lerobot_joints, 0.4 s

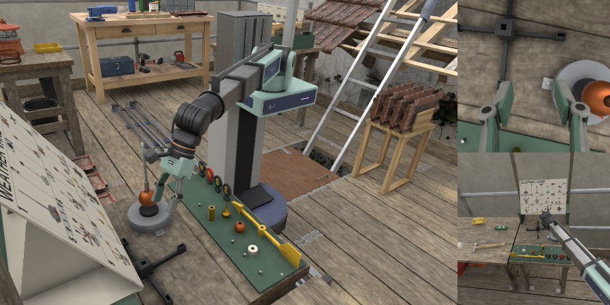R joints 57 91 143 143 -9 -65 21, 481 -727 888, 11 -44 -89, -97 -24 0, 48. Torso joints 591. Base. Camera 1090 -981 1424, -69 51 -51, 57 82 5
{"j1.pos": 57.1, "j2.pos": 90.8, "j3.pos": 143.4, "j4.pos": 143.4, "j5.pos": -9.3, "j6.pos": -65.3, "j7.pos": 20.8, "grip.pos": 50, "t1.pos": 590.9, "forward.pos": 0.0, "left.pos": 0.0, "turn_left.pos": 0.0}

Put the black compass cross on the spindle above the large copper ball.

{"j1.pos": 55.3, "j2.pos": 87.7, "j3.pos": 200.3, "j4.pos": 200.3, "j5.pos": -11.4, "j6.pos": -67.4, "j7.pos": 30.4, "grip.pos": 50, "t1.pos": 591.0, "forward.pos": 0.0, "left.pos": 0.0, "turn_left.pos": 0.0}
